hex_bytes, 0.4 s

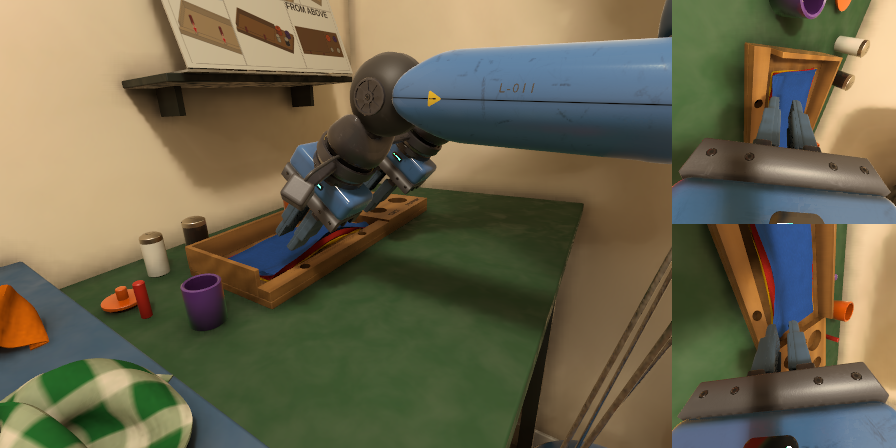R 44 164 595, -53 74 41, -59 -67 45, 15. L -67 165 449, -53 74 41, -59 -67 45, 15. Base. Camera 249, -2 33 94, 100 6 0

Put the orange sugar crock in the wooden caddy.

8028057BB800800800D7B8008057BB800800800D73800800800
